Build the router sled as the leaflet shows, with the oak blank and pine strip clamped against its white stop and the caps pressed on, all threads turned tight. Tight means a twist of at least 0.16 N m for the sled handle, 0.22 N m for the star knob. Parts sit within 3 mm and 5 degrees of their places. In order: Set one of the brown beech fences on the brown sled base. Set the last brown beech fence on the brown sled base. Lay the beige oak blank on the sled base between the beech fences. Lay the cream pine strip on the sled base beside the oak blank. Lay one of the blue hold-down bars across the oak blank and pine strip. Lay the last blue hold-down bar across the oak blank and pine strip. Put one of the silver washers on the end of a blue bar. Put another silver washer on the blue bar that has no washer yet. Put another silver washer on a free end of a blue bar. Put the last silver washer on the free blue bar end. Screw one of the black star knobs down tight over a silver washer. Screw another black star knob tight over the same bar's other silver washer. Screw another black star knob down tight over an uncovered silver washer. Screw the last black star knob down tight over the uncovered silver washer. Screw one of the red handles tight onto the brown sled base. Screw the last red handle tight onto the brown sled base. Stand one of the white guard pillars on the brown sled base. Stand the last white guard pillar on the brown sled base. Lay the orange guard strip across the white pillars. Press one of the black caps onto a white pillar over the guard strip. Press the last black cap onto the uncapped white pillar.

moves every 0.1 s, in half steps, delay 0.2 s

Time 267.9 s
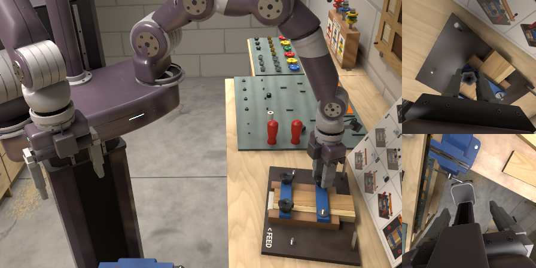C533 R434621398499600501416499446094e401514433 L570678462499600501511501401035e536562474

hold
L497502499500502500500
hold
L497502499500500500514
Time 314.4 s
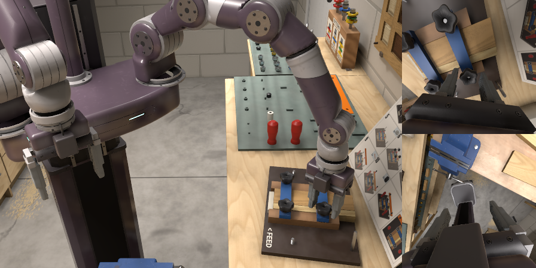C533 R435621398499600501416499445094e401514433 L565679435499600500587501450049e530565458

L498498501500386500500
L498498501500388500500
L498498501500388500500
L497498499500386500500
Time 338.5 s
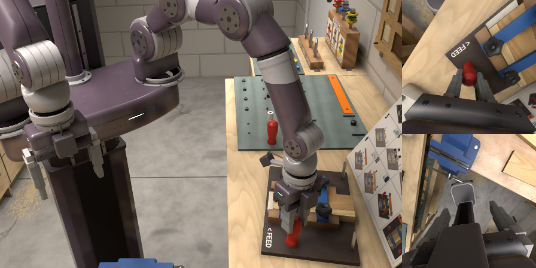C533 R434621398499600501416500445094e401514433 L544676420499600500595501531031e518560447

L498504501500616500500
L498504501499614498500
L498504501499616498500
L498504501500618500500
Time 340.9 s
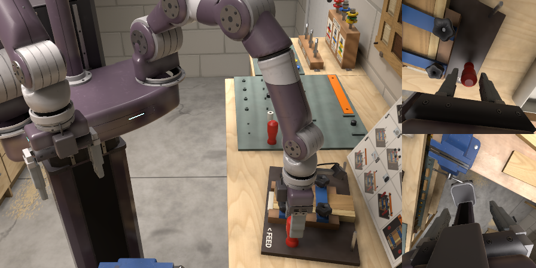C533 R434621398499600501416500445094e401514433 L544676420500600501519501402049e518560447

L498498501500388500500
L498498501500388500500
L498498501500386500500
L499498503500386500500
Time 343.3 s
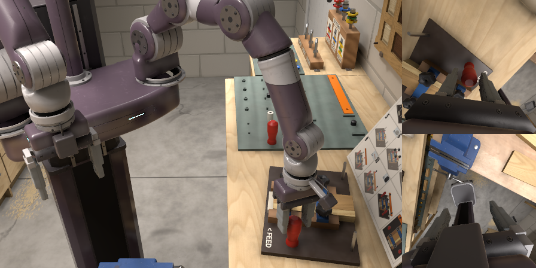C533 R434621398499600501416500445094e401514433 L544676420499600501408499462049e518560447

L498498501500500500460
hold
hold
hold
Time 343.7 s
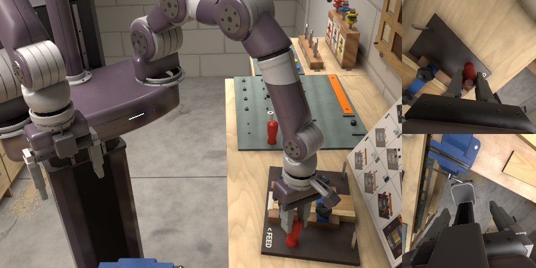C533 R434621398499600501416500445094e401514433 L544676420500600501409500459031e518560447

L498500501500530500500
L498500501500562500500
L498500501500586500500
L498500501500602500500
L498500501500610500500
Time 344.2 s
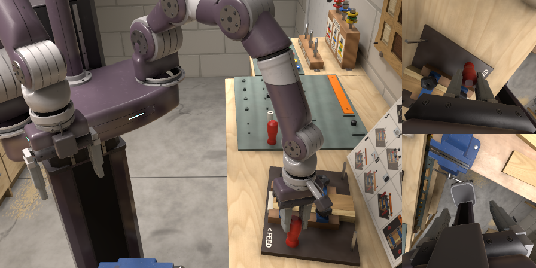C533 R434621398499600501416500445094e401514433 L544676420500600500400500499031e518560447

L498500501500614500500
L498500501500614500500
L498500501502612499500
L498500501502612499500
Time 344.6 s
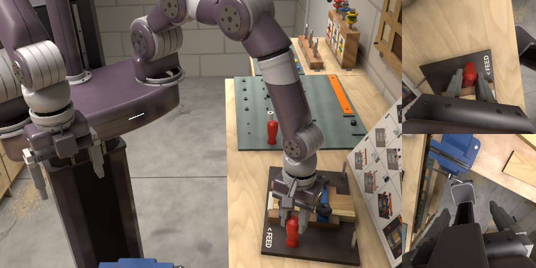C533 R434621398499600501416500445094e401514433 L544676420499600500433500574031e518560447

L498500501502614499500
L498500501502614499500
L498500501502612499500
L498500501502612499500
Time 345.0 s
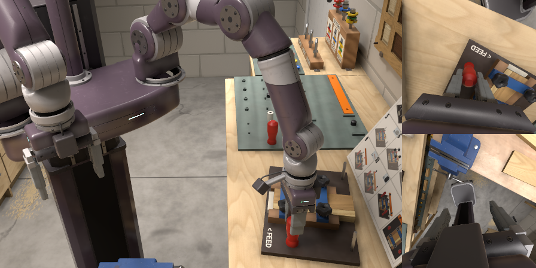C533 R434621398499600501416500445094e401514433 L544676420499600500512500599031e518560447

L498500501502614499500
L498500501502614499500
L498500501501614497500
L498500501499612498500
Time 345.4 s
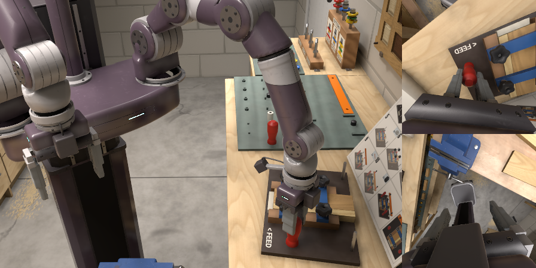C533 R434621398499600501416500445094e401514433 L544676420499600500583501556031e518560447

L498500501499612498500
L498500501499612498500
L498500501499614498500
L498500501499612498500
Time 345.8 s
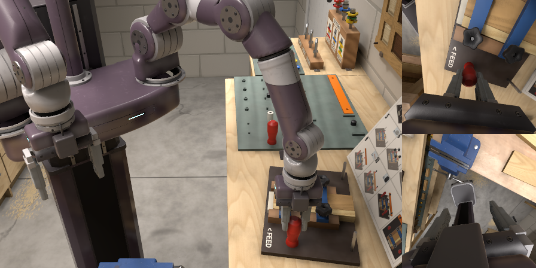C533 R434621398499600501416500446094e401514433 L544676420499600501596501474031e518560447

L498500501499612498500
L498500501499612498500
L498500501500614500500
L498500501500614500500
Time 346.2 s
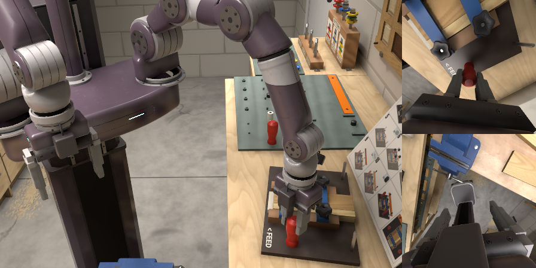C533 R434621398499600501416500446094e401514433 L544677420499600501544501410031e518560447

L498500501500610500500
L498500501500594500500
L498500501500572500500
L498500501500540500500
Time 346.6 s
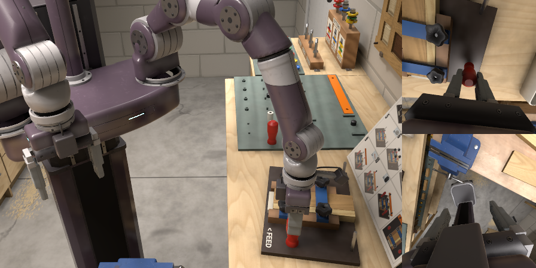C533 R434621398499600501416500445094e401514433 L544677420499600501466501406031e518560447

L498500501500514500500
hold
hold
L498500501500498500518
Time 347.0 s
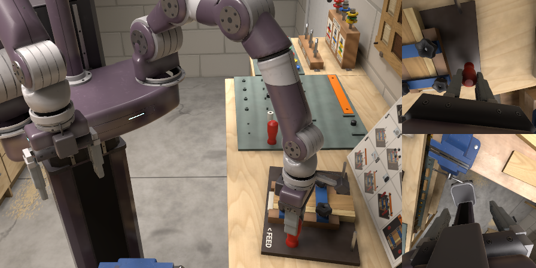C533 R434621398499600501416500445094e401514433 L544677420500600501449500414031e518560447

hold
hold
hold
L498498501500494500500
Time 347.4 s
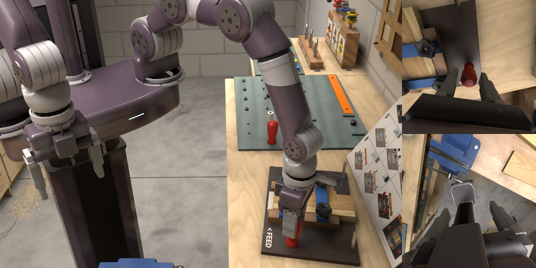C533 R434621398499600501416500446094e401514433 L544677420499600501449500414049e518560447

L498496501500472500500
L498496501499444498500
L498496501499416498500
L498498501500396500500
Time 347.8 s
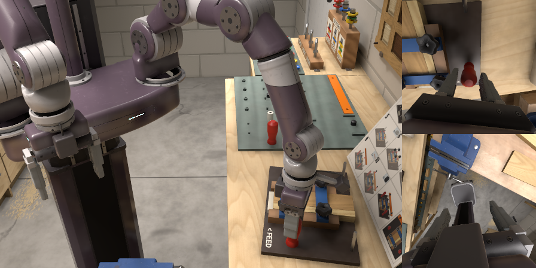C533 R434621398499600501416500446094e401514433 L544677420500600501469501405049e518560447

L499498503500388500500
L499498503500386500500
L498498501500388500500
L498498501499388498500
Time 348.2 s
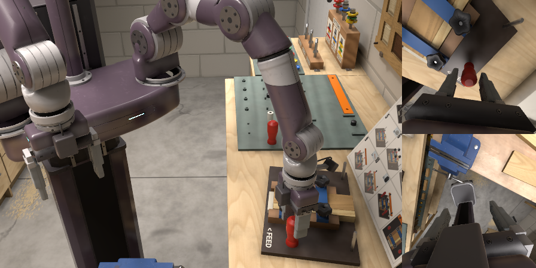C533 R434621398499600501416500445094e401514433 L544677421499600501549501413049e518560447

L498498501499388498500
L498498501500386500500
L498498501498388501500
L498498501498388501500
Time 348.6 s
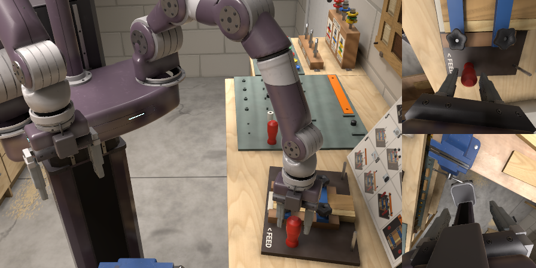C533 R434621398499600501416500445094e401514433 L544677420500600501598500480049e518560447

L498498501500388500500
L498498501500388500500
L498498501500386500500
L498498501500386500500
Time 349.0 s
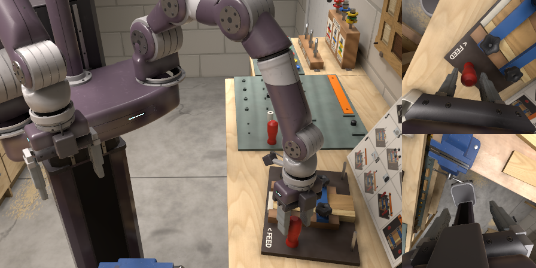C533 R434621398499600501416500445094e401514433 L544677420500600501580500560049e518560447

L498498501500388500500
L498498501500388500500
L498498501499386498500
L498498501499388498500
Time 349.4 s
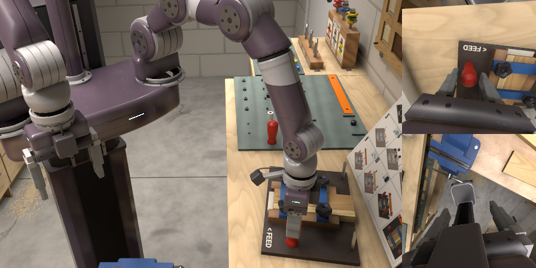C533 R434621398499600501416500445094e401514433 L544677420499600501506499600049e518560447

L498498501498388501500
L498498501498388501500
L499498503500386500500
L499498503500388500500
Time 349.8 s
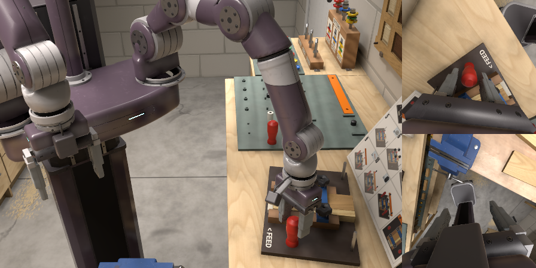C533 R434621398499600501416500445094e401514433 L544677420499600500429499570049e518560447

L498498501500388500500
L498498501499392498500
L498498501499406498500
L498498501500428500500
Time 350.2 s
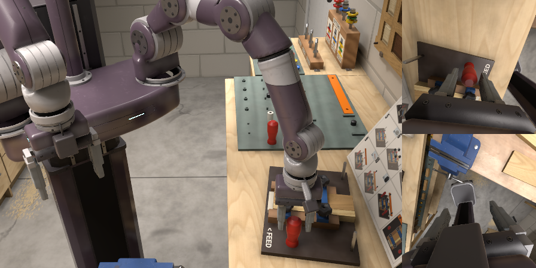C533 R434621398499600501416500446094e401514433 L544677420499600500400500493049e518560447

L498498501500460500500
L498498501500486500460
L498498501500498500460
L498498501500502500460
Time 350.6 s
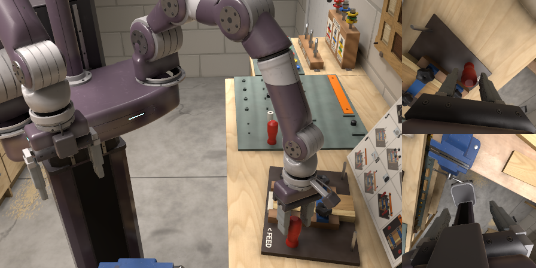C533 R434621398499600501416500445094e401514433 L544677420499600500409500459048e518560447

L498498501500502500490
L498498501500500500490
L498498501500500500490
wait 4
L498500501500528500500
L498500501500560500500
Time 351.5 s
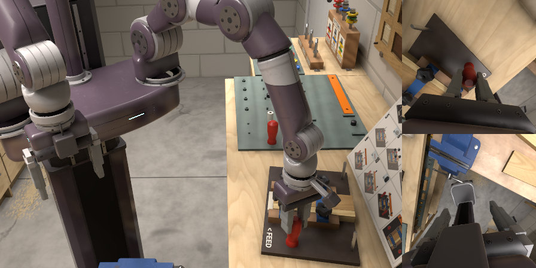C533 R434621398499600501416500445094e401514433 L544677420499600501408500460032e518560447

L498502501500586500500
L498502501500604500500
L498502501500610500500
L498502501500612500500
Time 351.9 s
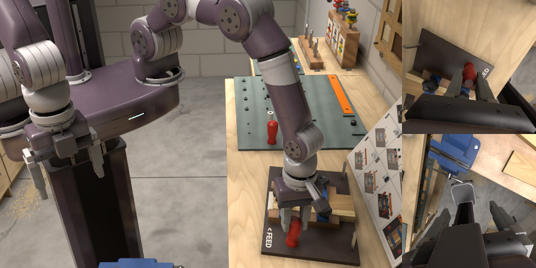C533 R434621398499600501416500445094e401514433 L544677420499600500400499509032e518560447

L498502501500612500500
L498502501500614500500
L498502501500614500500
L498502501500614500500
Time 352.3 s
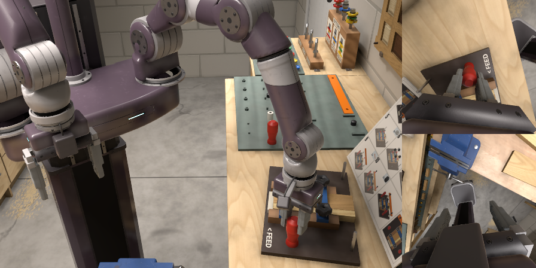C533 R434621398499600501416500445094e401514433 L544677420499600500441499581032e518560447

L498502501500614500500
L498502501500614500500
L498502501500614500500
L498502501500612500500
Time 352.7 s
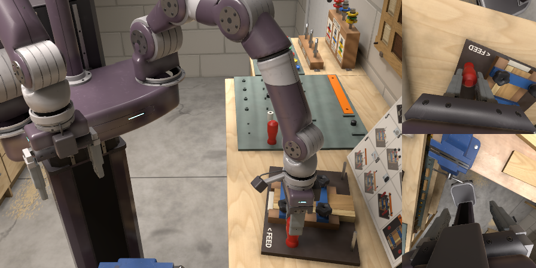C533 R434621398499600501416500445094e401514433 L544677420499600500523500597032e518560447

L498502501500614500500
L498502501500612500500
L498502501500614500500
L498502501500614500500
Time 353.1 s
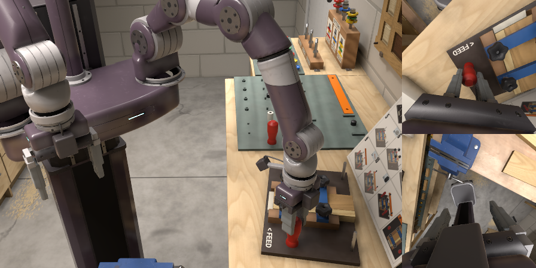C533 R434621398499600501416500445094e401514433 L544677420499600501588501547032e518560447

L498502501500612500500
L498502501500612500500
L498502501500612500500
L498502501500614500500
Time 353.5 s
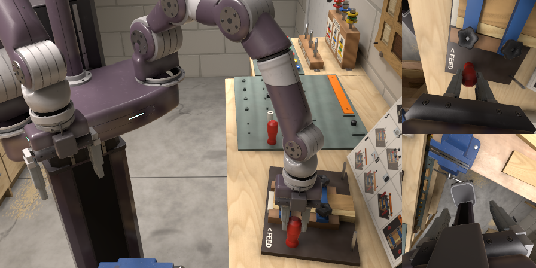C533 R434621398499600501416500445094e401514433 L544677420499600501593501464032e518561447

L498502501500614500500
L498502501500614500500
L498502501500614500500
L498502501500610500500
